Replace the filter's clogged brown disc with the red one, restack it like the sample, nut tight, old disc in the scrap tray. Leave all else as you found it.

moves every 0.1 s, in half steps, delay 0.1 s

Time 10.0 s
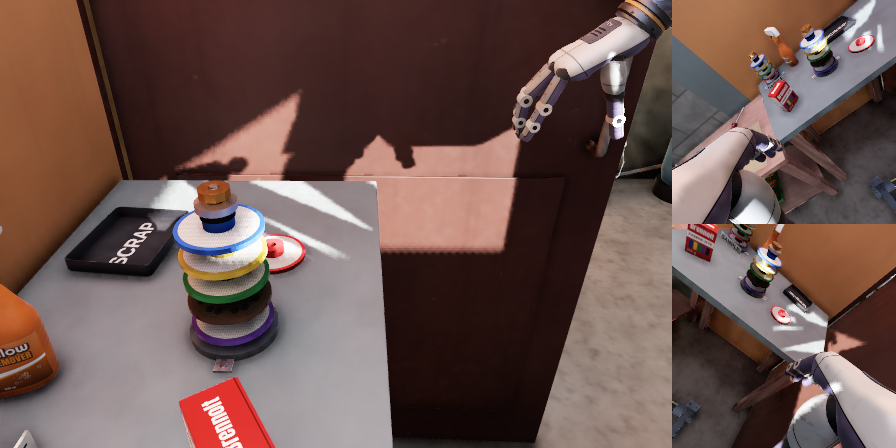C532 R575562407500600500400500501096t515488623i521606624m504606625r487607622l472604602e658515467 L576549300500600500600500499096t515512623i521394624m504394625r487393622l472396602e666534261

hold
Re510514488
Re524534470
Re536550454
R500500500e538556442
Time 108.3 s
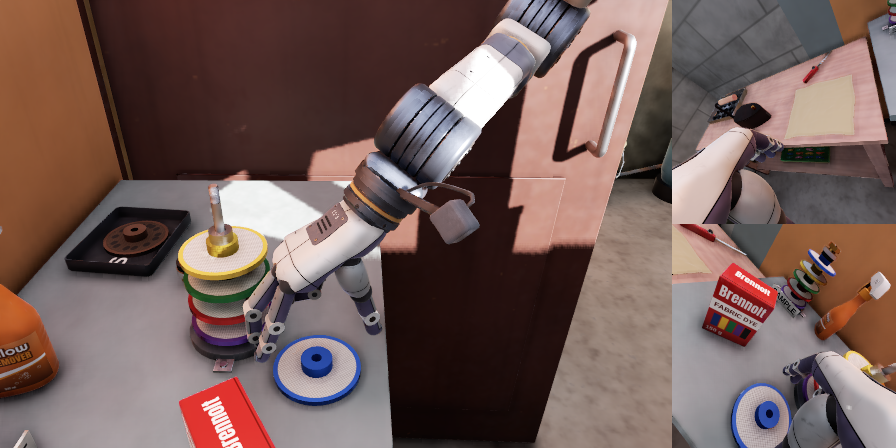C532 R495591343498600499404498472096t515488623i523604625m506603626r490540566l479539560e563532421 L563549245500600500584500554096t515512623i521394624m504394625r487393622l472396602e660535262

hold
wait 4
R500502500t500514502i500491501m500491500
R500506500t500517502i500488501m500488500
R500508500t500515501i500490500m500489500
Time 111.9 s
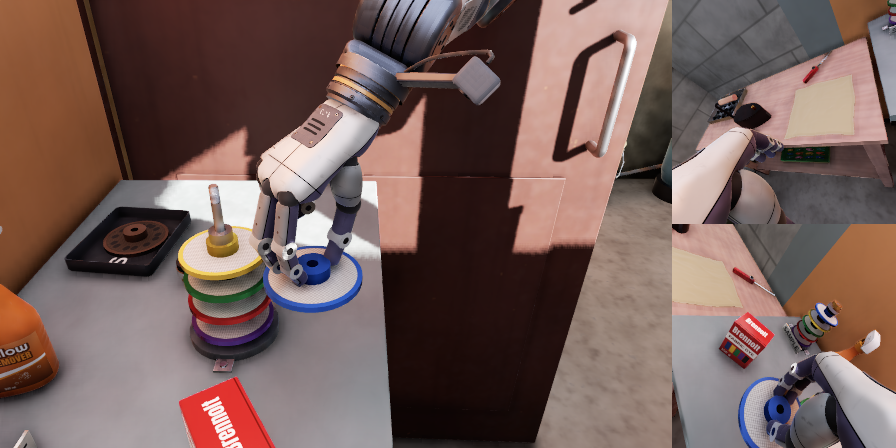C532 R494565344498600499421497439025t515528624i524568626m506567625r490540558l479541552e549519435 L563549245500600500584500554096t515512623i521394624m504394625r487393622l472396602e660534262

R470418520500458498500r499501499l500501499
R454436530500458498500t501517495i499491498
R436456540500460500500t501518495m500491497r499502499
R422472549498460500500t501519495
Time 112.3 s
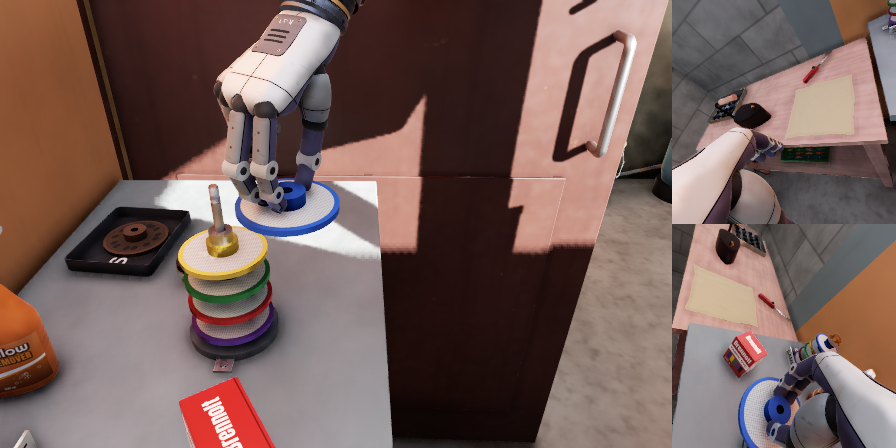C532 R487549348499600499442498419025t515527624i524567625m506567625r490541557l478542551e538502442 L564549245500600500584500554096t515512623i521394624m504394625r487393622l472396602e660534262

R420486551498464500500i498491497
R428494545498470500500
R450504532500478500500t502517495
R472514518500488500500
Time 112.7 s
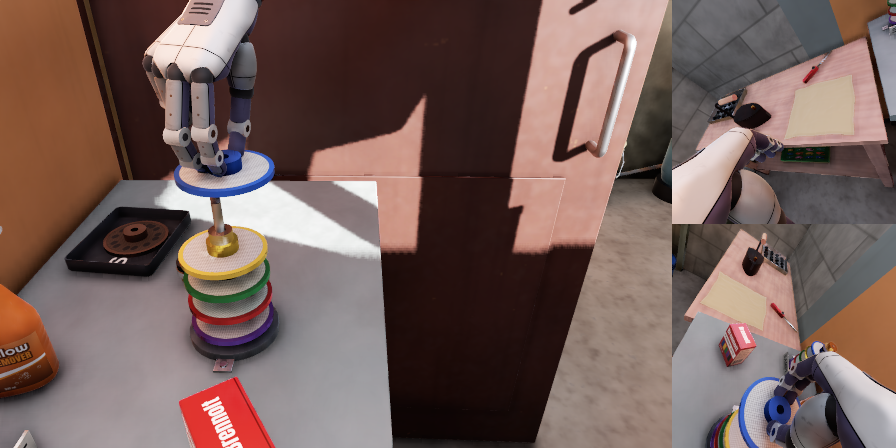C532 R472547358499600498462498407025t515527624i523567625m506567625r490543556l478542551e533493444 L563549245500600500584500554096t515512623i521394624m504394625r487393622l472396602e660534262

R490518508500494500500
R498512502t501519494
hold
hold
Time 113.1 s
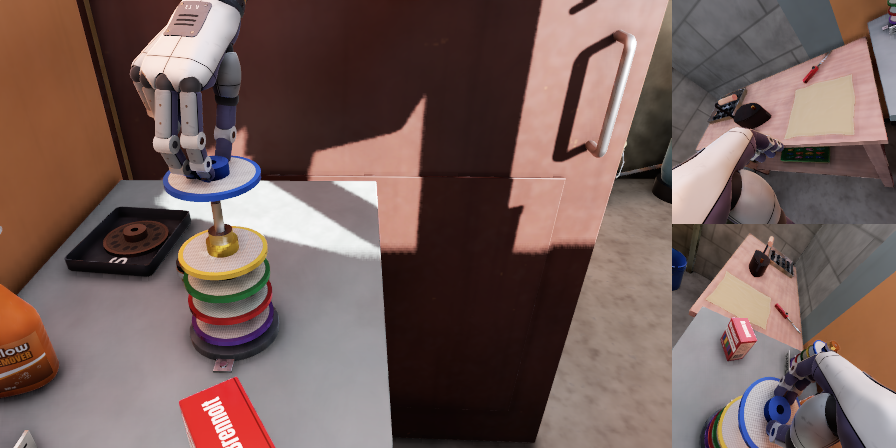C532 R470549359499600498466497406025t515527624i523567625m506567625r490543556l478542551e532495443 L563549245500600500584500554096t515512623i521394624m504394625r487393622l472396602e660534262

Rt501520494i499490497
Rm500490496
hold
R500502498
R500504498
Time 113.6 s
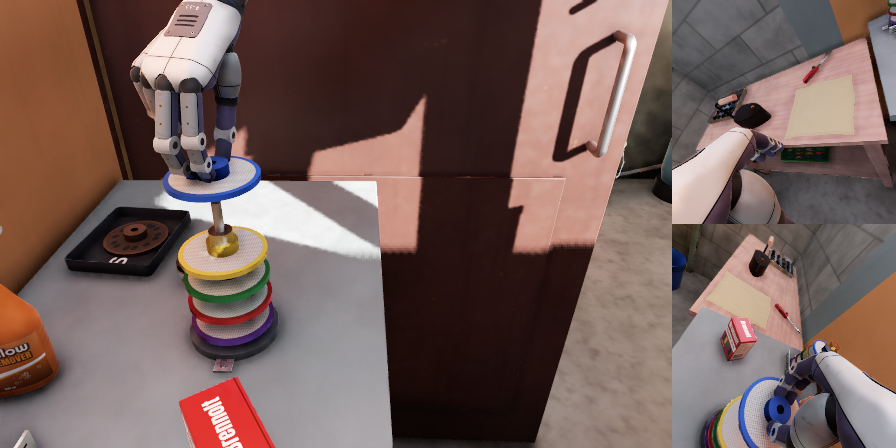C532 R470549359499600498466498406025t515527624i523567625m506567625r490543556l478542551e532495443 L563549245500600500584500554096t515512623i521394624m504394625r487393622l472396602e660534262

R500504500
R500506500
R500510500
R502514500
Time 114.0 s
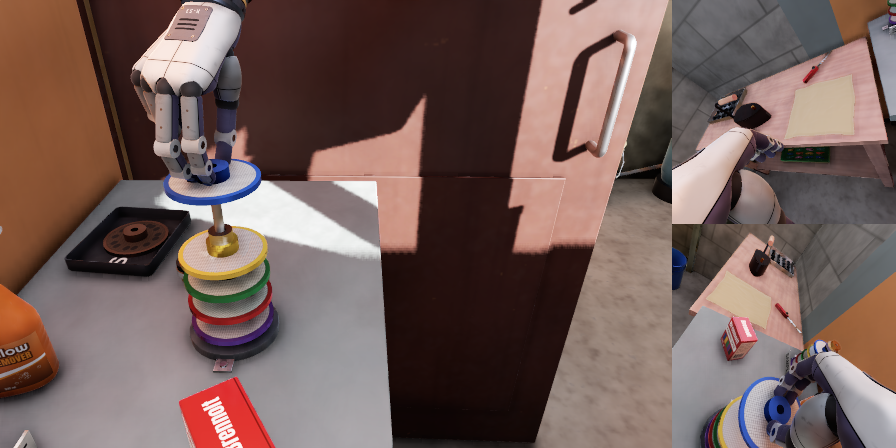C532 R470550359499600498466498406025t515527624i523567625m506567625r490543556l478542551e532495442 L563549245500600500584500554096t515512623i521394624m504394625r487393622l472396602e660534262

R500514500
R500500500t502521493
Rt502522493i499490497
hold
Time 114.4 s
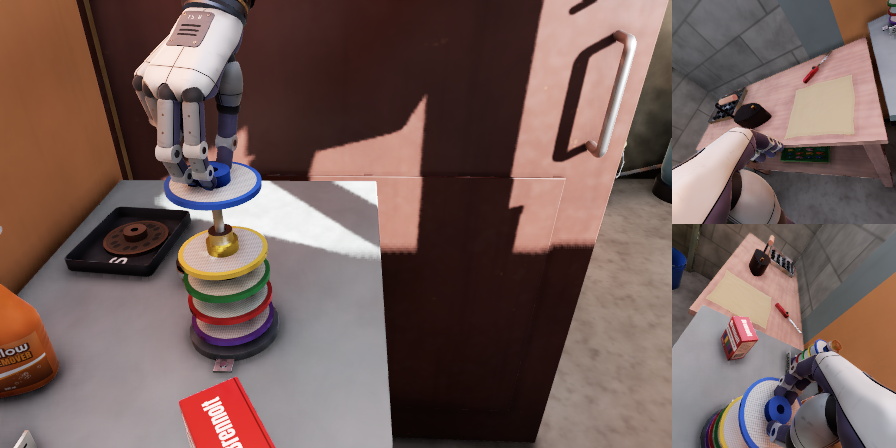C532 R470551359499600498466497406024t515527624i524567625m506567625r490543556l478542551e532496442 L564549245500600500584500554096t515512623i521394624m504394625r487393622l472396602e660534262

hold
hold
hold
hold
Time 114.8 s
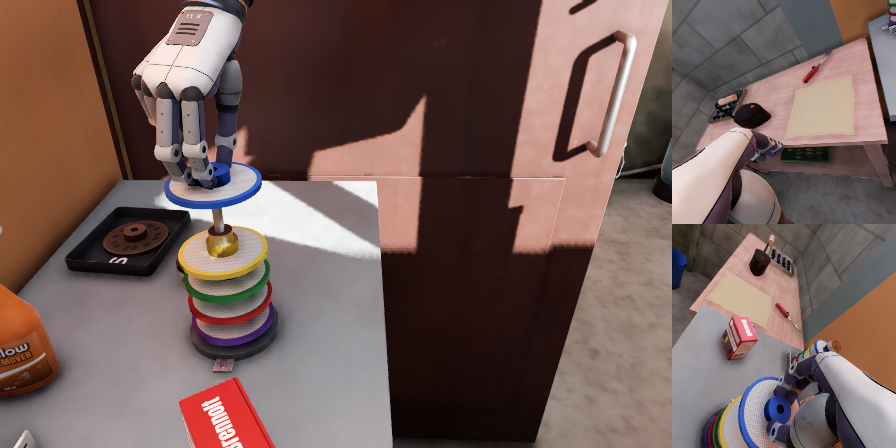C532 R470551359499600498466498406024t515528624i524567625m506567625r490543556l478542551e532496442 L564549245500600500584500554096t515512623i521394624m504394625r487393622l472396602e660534262

R500500502
R500498502
hold
hold
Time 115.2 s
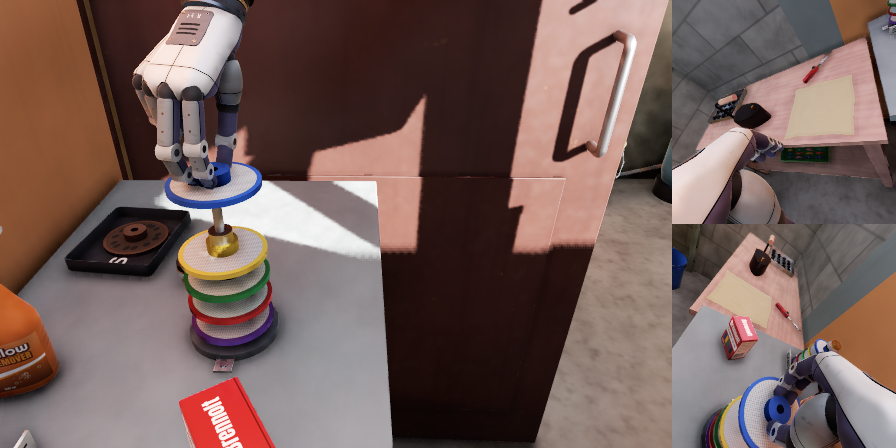C532 R470551359499600498466498406024t515528624i524567625m506567625r490543556l478542551e532495442 L563549245500600500584500554096t515512623i521394624m504394625r487393622l472396602e660534262

R500502500
R500506500
R500512500
R500516500
R498500500i498489497m500489496
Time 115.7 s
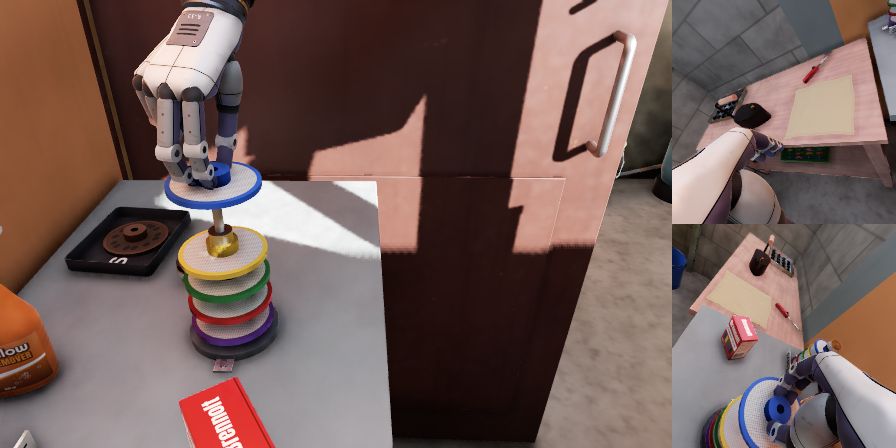C532 R470551359499600497466497406024t515528624i524567625m506567625r490543556l478542551e532496442 L564549245500600500584500554096t515512623i521394624m504394625r487393622l472396602e660534262

Rt502523492
R498502500
R500502500
hold
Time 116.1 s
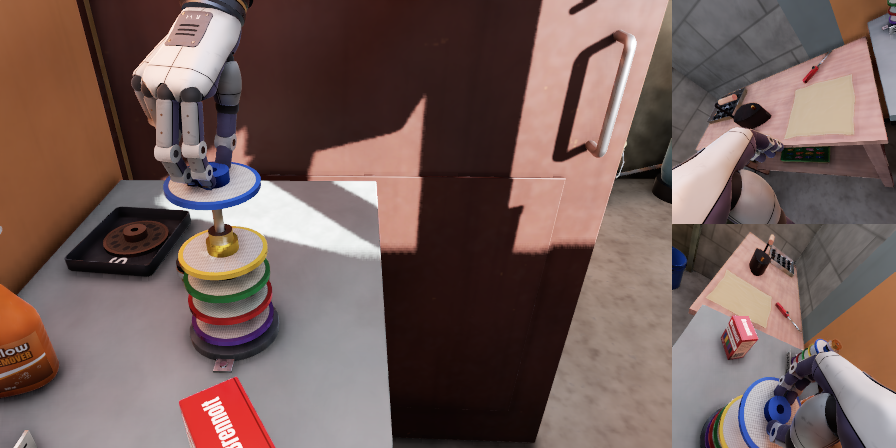C532 R470551359499600498466498406024t515528624i524567625m506567625r490543556l478542551e532496442 L563549245500600500584500554096t515512623i521394624m504394625r487393622l472396602e660534262

hold
Ri498488497
R502500500
R502500502
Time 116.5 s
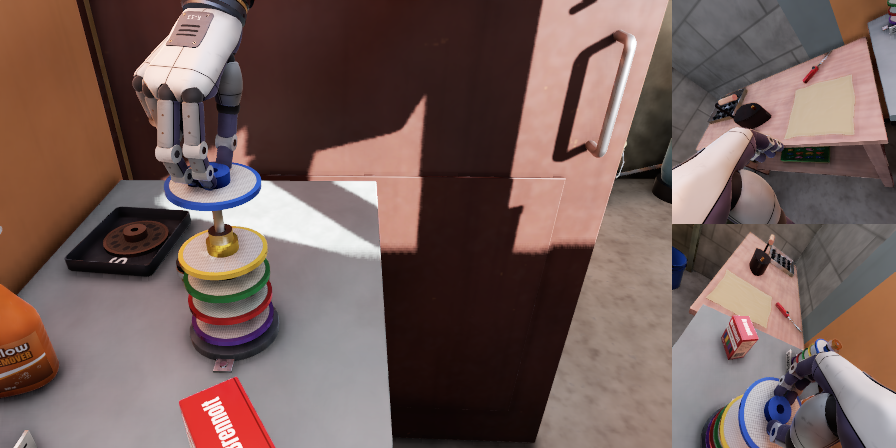C532 R470551359499600498466498406024t515528624i524567625m506567625r490543556l478542551e532496442 L564549245500600500584500554096t515512623i521394624m504394625r487393622l472396602e660534262

hold
R498500502
R498500500
R498500498t501522493
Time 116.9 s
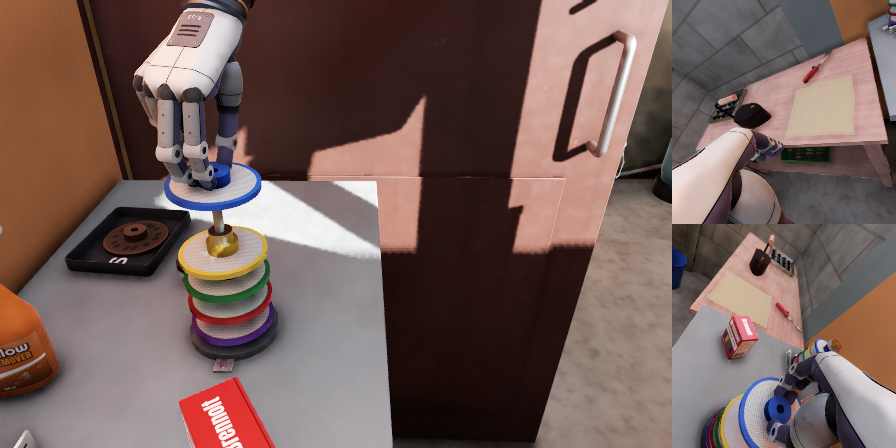C532 R470551359499600498466498406024t515528624i523567625m506567625r490543556l478542551e533495442 L563549245500600500584500554096t515512623i521394624m504394625r487393622l472396602e660534262

R500500496
R502500496
R504500498
R504500500
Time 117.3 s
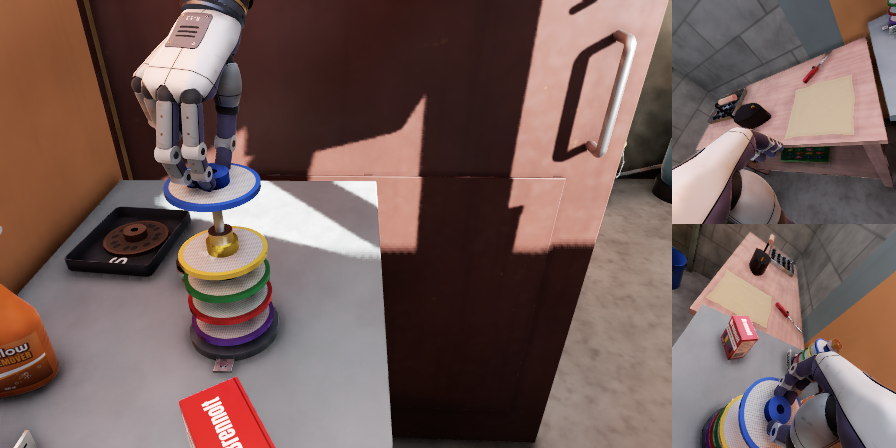C532 R470552359499600498466498406024t515528624i523567625m506567625r490543556l478542551e532496442 L563549245500600500584500554096t515512623i521394624m504394625r487393622l472396602e660534262

R502500502t502521493i499490497m501490496
Rt502521494
R500504500
R500508500t503520494
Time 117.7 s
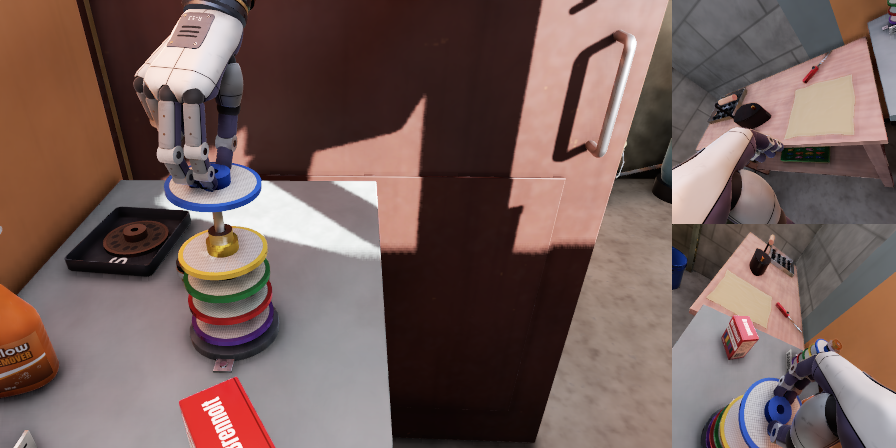C532 R470552359499600498466497406025t514528624i524567625m507567625r490543556l478542551e533496442 L563549245500600500584500554096t515512623i521394624m504394625r487393622l472396602e660534262

R500512500
R500514500
R502514500
R502512500
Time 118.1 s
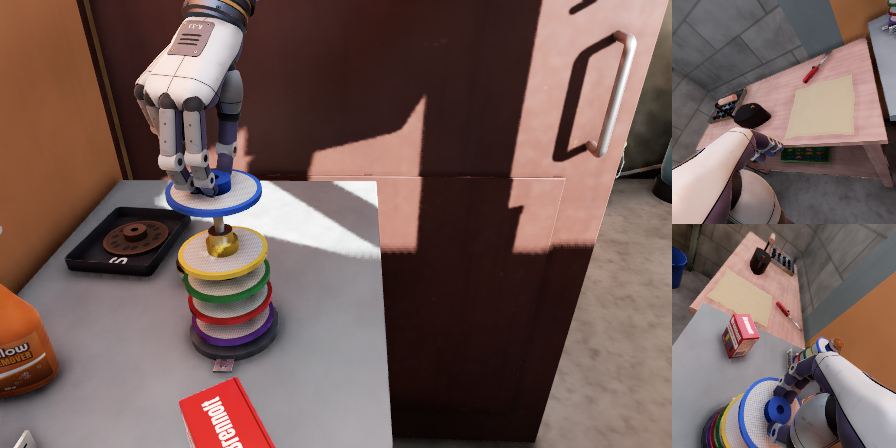C532 R470554359499600498466497406025t514527624i524567625m507567625r490543556l478542551e533497442 L563549245500600500584500554096t515512623i521394624m504394625r487393622l472396602e660534262

R502512500
R502512500
R502508500t504521493
hold
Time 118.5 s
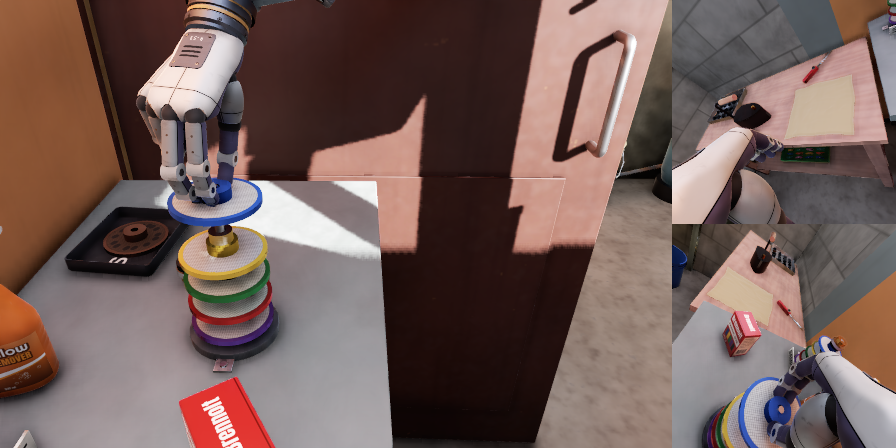C532 R470556359499600497466497406025t514527624i524567625m507567625r490543556l478542551e533498441 L563549245500600500584500554096t515512623i521394624m504394625r487393622l472396602e660534262

hold
R502510498t504523493i498489497
R504520498m499489496
R504528498t504524492i498488497
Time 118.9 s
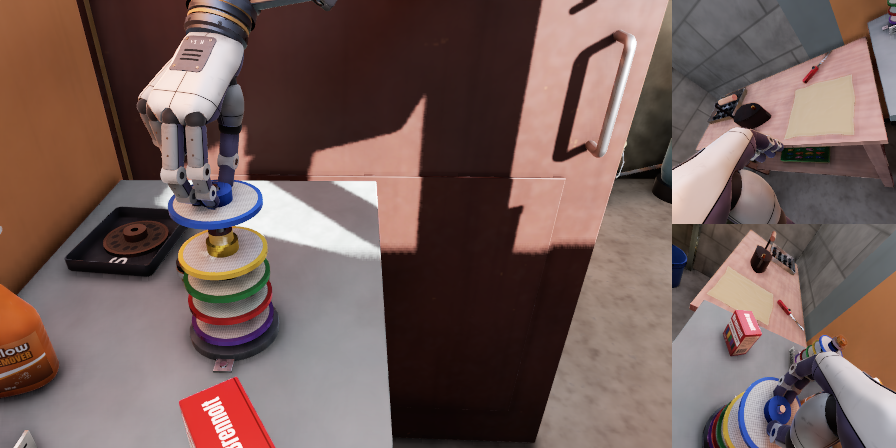C532 R470557359499600498466497406025t515527624i524567625m507567625r490543556l478542551e533498441 L563549245500600500584500554096t515512623i521394624m504394625r487393622l472396602e660534262

R504530498
R502526498500498500500
R502520498500496500500t503518495i498491498m500492497
Rt501506499i499497499m500497499
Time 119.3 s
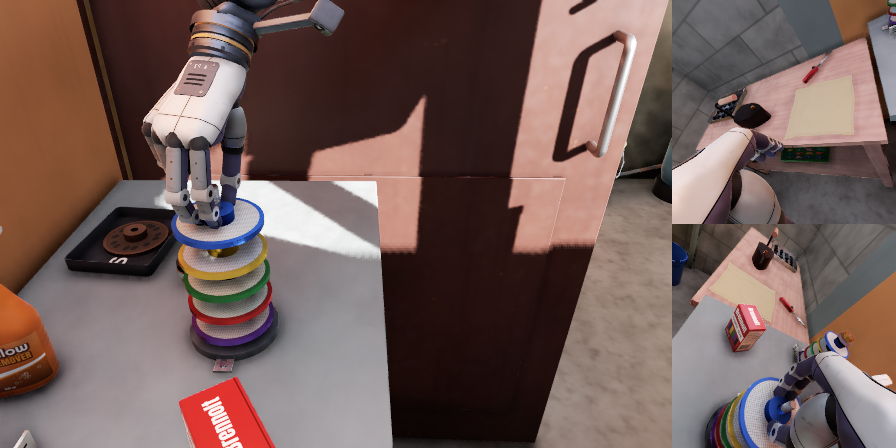C532 R470562359499600498466497406024t514527624i524567625m506567625r490543556l478542551e534501440 L563549245500600500584500554096t515512623i521394624m504394625r487393622l472396602e660534262

R504504498500500500500t500499500i500501500m500501500
R502500500500502500500t500497500i500503500m500503500
R502498500t501496500i500505500m500505500
R502498500500502500500t501490500i500510500m500510500r500500503l501498502
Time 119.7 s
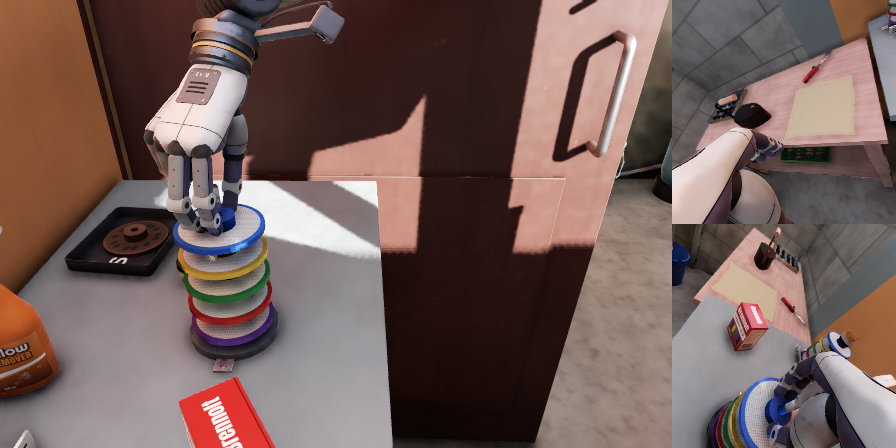C532 R470564359499600498467497406029t514525624i523568625m506569625r490543556l478542551e534501439 L563549245500600500584500554096t515512623i521394624m504394625r487393622l472396602e660534262

R500498500t501492500i500507500m500508500r500499504l501497503
Rt500495500m500504500r500498507l501498504
Rr500499504l500499503
Rr500501504l500501504
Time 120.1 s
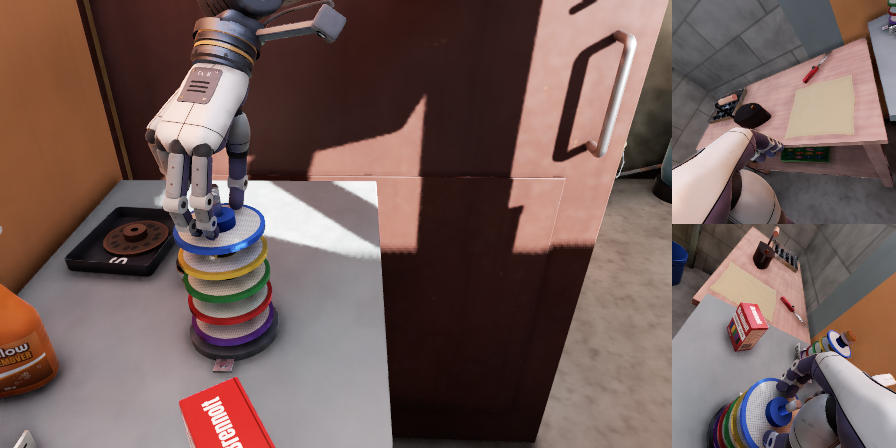C532 R470563359499600498466497406045t515517624i523577625m506577625r490542559l479539553e534501439 L564549245500600500584500554096t515512623i521394624m504394625r487393622l472396602e660534262

R500486500r500500502
R500462500r500500502l500500503
R500442500
R500434500r500499501
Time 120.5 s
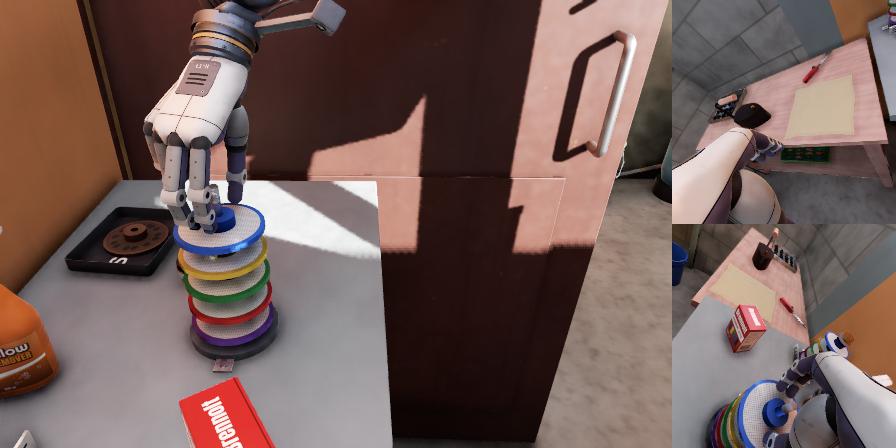C532 R470560359499600498466497406045t515517624i523577625m506577625r490541564l478540558e534500440 L563549245500600500584500554096t515512623i521394624m504394625r487393622l472396602e660534262

R494442506500502500500r500499501l501500501
R484460520500504500500
R470480540500508498500r500500501
R454494560500512498500
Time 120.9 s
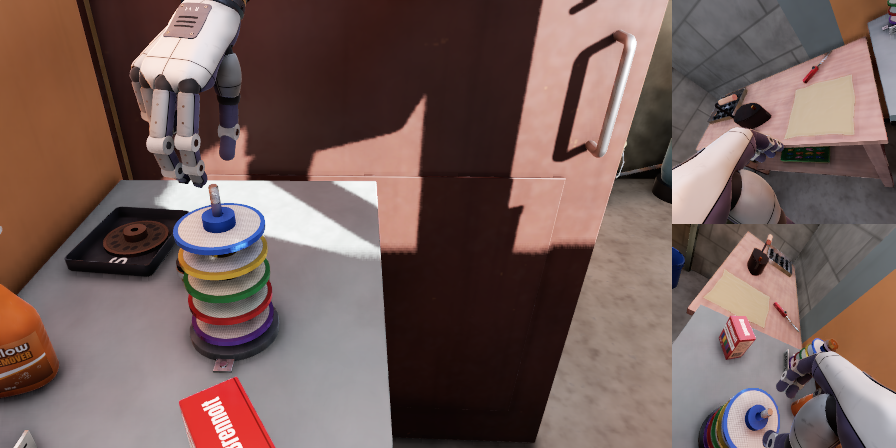C532 R469549360499600498465497406045t515517624i523577625m506577625r490540565l479539559e532494443 L564549245500600500584500554096t515512623i521394624m504394625r487393622l472396602e660534262

R443510574500516500500
R437526580500520500500
R443550574500522500500
R456574558500524500500
